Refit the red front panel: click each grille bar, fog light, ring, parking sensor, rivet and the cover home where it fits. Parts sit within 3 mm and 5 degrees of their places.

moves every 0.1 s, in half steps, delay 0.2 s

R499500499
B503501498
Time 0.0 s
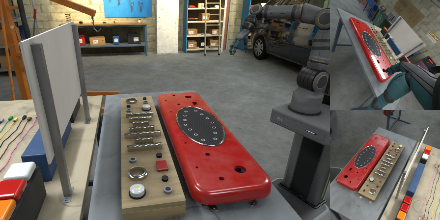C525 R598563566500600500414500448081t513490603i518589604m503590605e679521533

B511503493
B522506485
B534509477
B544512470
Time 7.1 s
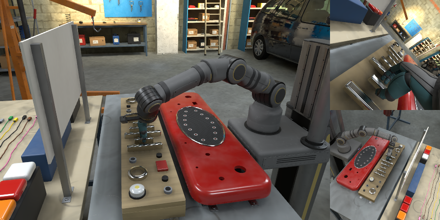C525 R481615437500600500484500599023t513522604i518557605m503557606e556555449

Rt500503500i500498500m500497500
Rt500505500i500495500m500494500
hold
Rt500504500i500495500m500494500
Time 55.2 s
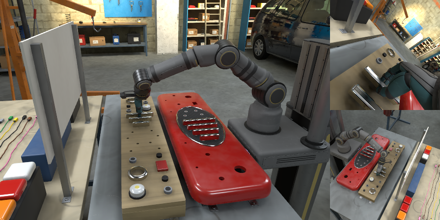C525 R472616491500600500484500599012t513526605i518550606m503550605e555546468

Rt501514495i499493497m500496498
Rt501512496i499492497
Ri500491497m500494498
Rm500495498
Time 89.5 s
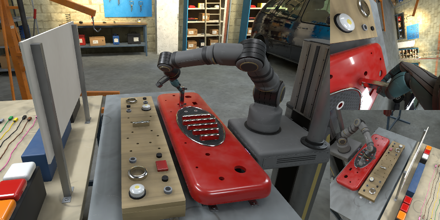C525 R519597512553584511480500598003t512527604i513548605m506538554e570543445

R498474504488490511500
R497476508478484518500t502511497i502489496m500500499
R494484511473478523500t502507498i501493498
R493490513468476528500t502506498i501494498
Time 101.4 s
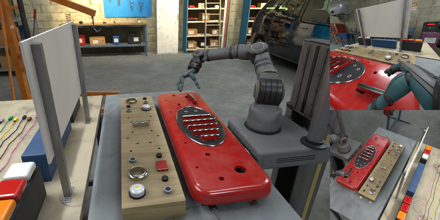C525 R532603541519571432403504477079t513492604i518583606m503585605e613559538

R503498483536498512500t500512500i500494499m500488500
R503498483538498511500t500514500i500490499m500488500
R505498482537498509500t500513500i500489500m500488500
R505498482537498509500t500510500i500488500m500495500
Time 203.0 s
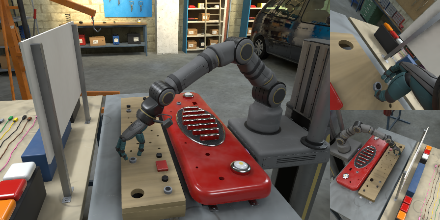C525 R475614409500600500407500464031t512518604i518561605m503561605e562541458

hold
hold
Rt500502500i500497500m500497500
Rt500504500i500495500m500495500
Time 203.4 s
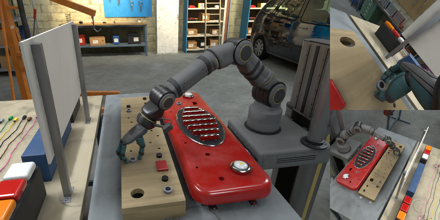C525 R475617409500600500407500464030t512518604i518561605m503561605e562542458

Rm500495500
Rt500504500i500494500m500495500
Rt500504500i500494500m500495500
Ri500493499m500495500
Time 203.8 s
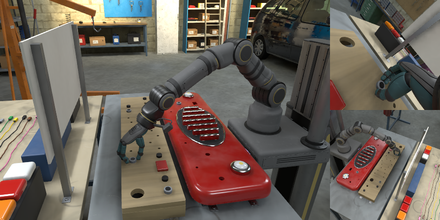C525 R475617409500600500407499465023t513521604i518558606m503556605e562542457

Rt500499500i500493499m500499500
Rt500501500i500497500m500499500
Rt501506499i500496499m500498499
Rt501513497i500493498m500496499
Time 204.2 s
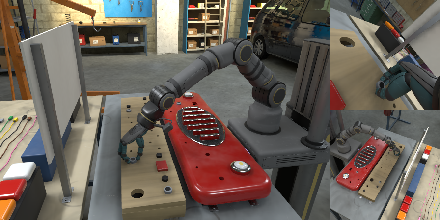C525 R475617409500600500407499465019t512522604i518554606m503553606e562542457

Rt501515496i500491497m500495498
hold
Ri499490497m500494498
hold
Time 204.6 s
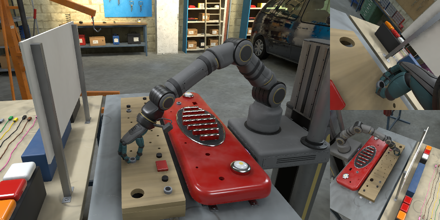C525 R475617409500600500406499465016t513524604i518553606m503552605e562542458

Rt502514496m501495498
hold
hold
R500494503
R500482503
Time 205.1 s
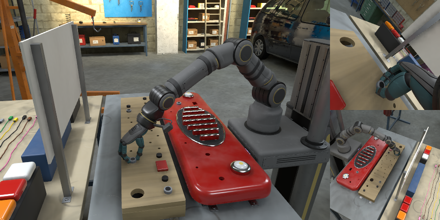C525 R475617409500600500407500464016t513524604i518553606m504552605e562542457

R500466503
R501454501
R511448497
R527448491
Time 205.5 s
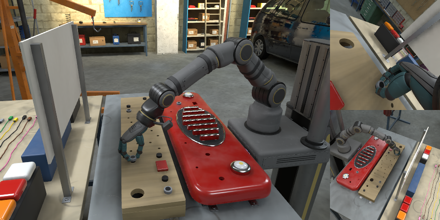C525 R475614409500600500407500464016t513524604i518553606m504552605e562541458

R560458479500504500500
R590470467500506500500
R616484456500510500500
R630492451501514499500
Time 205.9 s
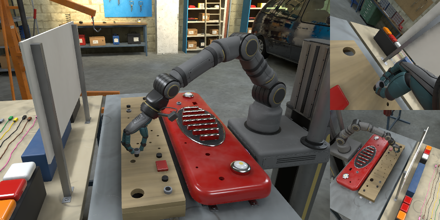C525 R482606406500600500406500466016t513524604i518553606m504552605e569536458

R634496450501518499500
R636498448501520499500
R634500450500520500500
R634500450500518500500
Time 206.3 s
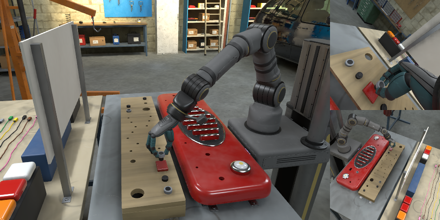C525 R500605399500600500404500472016t513524604i518553606m504552605e579530456

R634500450500514500500
R631498449500510500500
R620498455
R604500462501504499500
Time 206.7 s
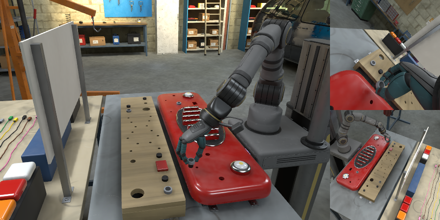C525 R522606391500600500402500482016t513524604i518553606m504552605e591527455

R576502472
R550504483
R526504492
hold
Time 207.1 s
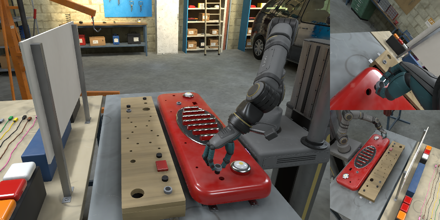C525 R539606384500600501401500484016t513524604i518553606m504552605e596526454

hold
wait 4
R499502501
R497506503
R497510503
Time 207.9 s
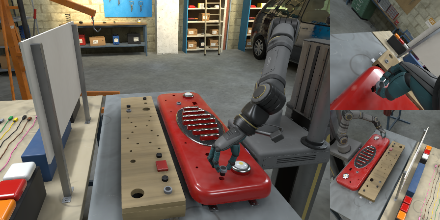C525 R540606383500600501401500484016t513524604i518553606m504552605e597526454

R498514504
R498514504
R498514504
R498514504
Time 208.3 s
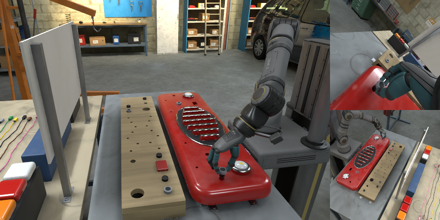C525 R540608384500600501401500484016t513524604i518553606m504552605e597526454

R497516503
R499516501
R499516501
R499514501
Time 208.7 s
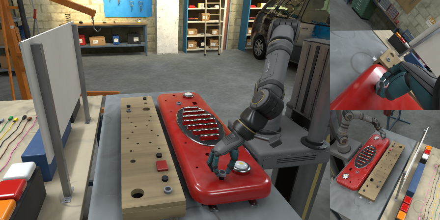C525 R540611384500600501401500484016t513524604i518553606m504552605e596527453

R499512501
R499508501
hold
hold
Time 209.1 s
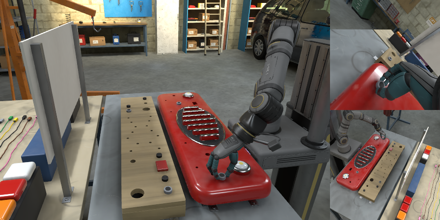C525 R540613384500600501401500484016t513524604i518553606m504552605e596527452

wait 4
R496500501
hold
hold
Rt500514496m500496499
R499502501t500507498i500496499m500498499
Rt501500500i500501500m500501500
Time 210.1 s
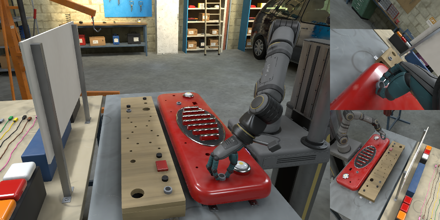C525 R540613384500600501401500484016t513524604i518553606m504552605e596527451

R499504501t501499500
Rt500499500i500502500m500502500
Rt500498500i500502500m500502500
R499498501t500497500i500504500m500504500
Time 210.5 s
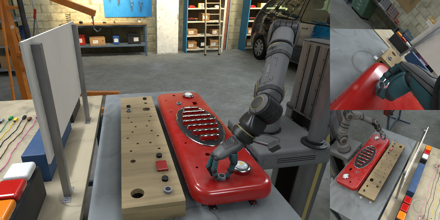C525 R540614384500600501401500484019t513521605i518554606m504553605e596527451

R499486501t500497500i500505500
R496474501t500497500i500505500
R487470501t500499500m500502500
R479474501t500501500i500501500
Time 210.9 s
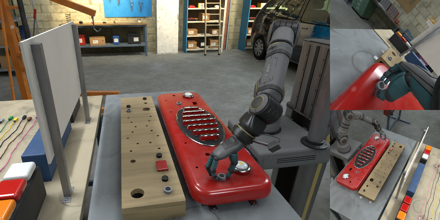C525 R540612384500600501401500484026t513519605i518559605m503557605e596527452

R470490501i500499500
R467502501
R475514499t500501500
R486522500
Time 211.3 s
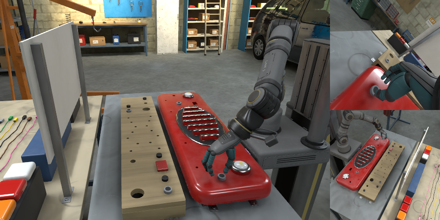C525 R537609384500600501401500484027t513519605i518559605m503558605e595527452

R493522501
R497520503
R497522503
R497520503500500500500t500501500
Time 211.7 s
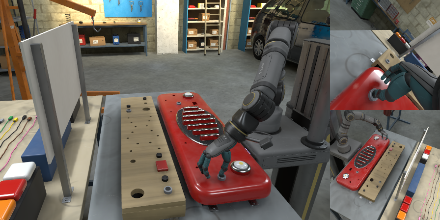C525 R535611383500600500401500484026t513520604i518558605m503558605e594528451

hold
hold
hold
R496502501t501499501i500503500m500503500
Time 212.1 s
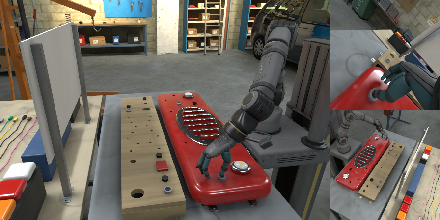C525 R535612383501600500401501484026t512519604i518558605m503558605e594528451

R490488498501498501500
R462480492500490503500t500498501i500502500
R431476483500480503500
R409482479500468503500
R402490475500460500500t500500499
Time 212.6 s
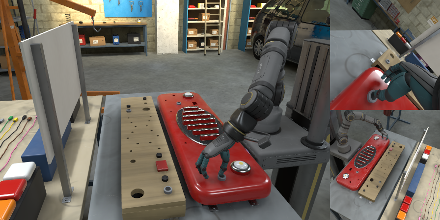C525 R532610382501600500402501481031t513518605i518561605m503561605e592528451

R399496475499456501500
R399500475499456501500
R403508476499464501500
R411516479497476500500
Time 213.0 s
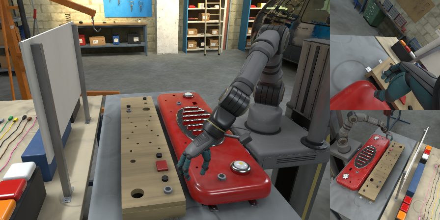C525 R519608379501600501407501464031t513518604i518561605m503561605e585531449

R437522486497486500500
R462524492
R483518497499498501500
hold
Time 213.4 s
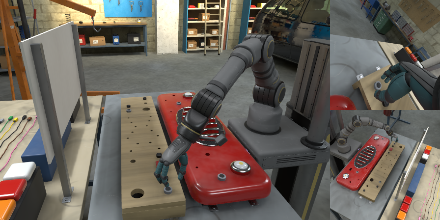C525 R504611375500600501414501449031t513517604i518561605m503561605e573539447

hold
hold
R500500503
hold
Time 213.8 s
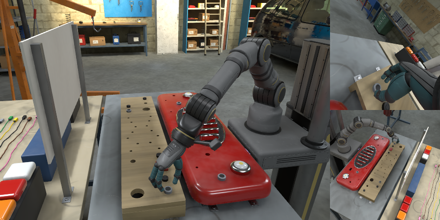C525 R502613375500600500414500449031t513517604i518561605m503561605e572540446

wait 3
R500498503
hold
hold
R500510503
R500520503
R500526503
R500524503
R500516503
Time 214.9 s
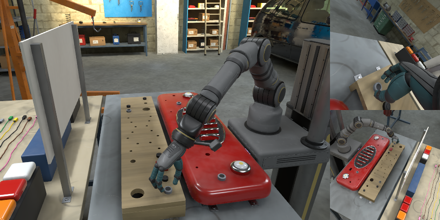C525 R502615375500600500414500449031t513517604i518561605m503561605e572540446

hold
hold
R500502503t500502500i500497500m500497500
Rt500504500i500495500m500495500
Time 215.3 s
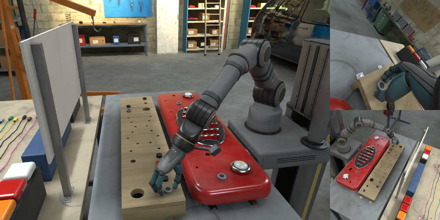C525 R502617375500600500414500449031t513517604i518561605m503561605e572541445

Rm500495500
Rt500504500i500494500m500495500
Rt500503500i500494500m500495500
Rt500503501i500494500m500495500
Rt500503501i500493500m500495500
